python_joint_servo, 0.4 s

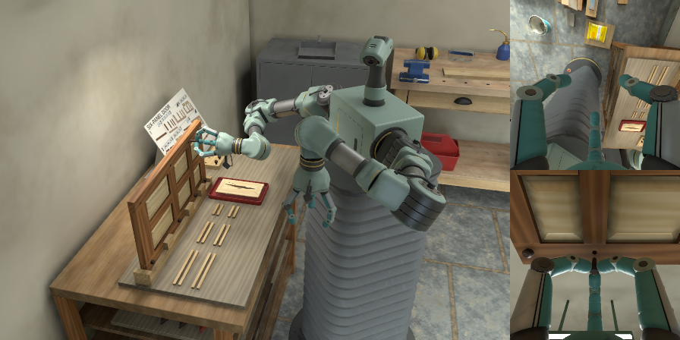R joints 50 56 -74 134 25 -141 82, 520 -375 1141, 82 -57 0, 49 71 50, 10, tips 0 -14 131, 11 6 132, -11 6 132. L joints 117 60 -87 120 -114 134 14, 372 291 1235, 0 0 -100, 100 0 0, 80, tips 0 48 146, 41 -24 147, -41 -24 147. Torso joints 461. Base. Camera 823 1202 2012, -27 -80 -53, -94 33 -3
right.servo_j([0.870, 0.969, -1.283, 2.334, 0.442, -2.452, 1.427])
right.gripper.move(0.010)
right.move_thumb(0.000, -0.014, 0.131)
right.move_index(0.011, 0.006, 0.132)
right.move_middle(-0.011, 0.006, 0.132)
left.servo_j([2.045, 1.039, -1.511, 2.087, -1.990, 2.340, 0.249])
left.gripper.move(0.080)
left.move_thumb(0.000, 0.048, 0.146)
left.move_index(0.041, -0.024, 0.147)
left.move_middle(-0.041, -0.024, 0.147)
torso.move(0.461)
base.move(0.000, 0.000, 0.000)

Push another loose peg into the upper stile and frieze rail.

right.servo_j([0.870, 0.970, -1.290, 2.327, 0.433, -2.442, 1.429])
right.gripper.move(0.000)
right.move_thumb(0.000, -0.010, 0.129)
right.move_index(0.003, 0.002, 0.127)
right.move_middle(-0.004, 0.002, 0.127)
left.move_thumb(0.000, 0.047, 0.147)
left.move_index(0.042, -0.024, 0.147)
